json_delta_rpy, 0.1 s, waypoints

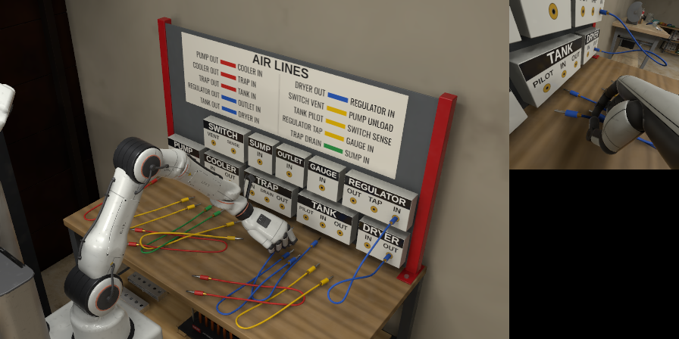R 702 -140 34, 43 3 -90, 8 -100 0, 0, tips 24 60 155, 26 80 157, 9 64 89, -14 61 80, -31 60 72. Base. Camera -510 -989 1251, 66 53 -53, 62 -78 0

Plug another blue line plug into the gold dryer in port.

{"arm": {"position": {"x": -59.3, "y": 42.2, "z": -10.0}, "rotation": {"roll": 0.4, "pitch": 0.4, "yaw": 7.0}, "thumb": {"thumb_x": 0.8, "thumb_y": 8.6, "thumb_z": -5.0}, "index": {"index_x": 0.7, "index_y": -8.9, "index_z": -5.0}, "middle": {"middle_x": 0.0, "middle_y": 0.0, "middle_z": -0.1}, "ring": {"ring_x": -0.1, "ring_y": 0.5, "ring_z": -0.4}, "little": {"little_x": 0.9, "little_y": -0.8, "little_z": -0.1}}, "base": {"forward": 0.0, "left": 0.1, "turn_left": 0.0}}
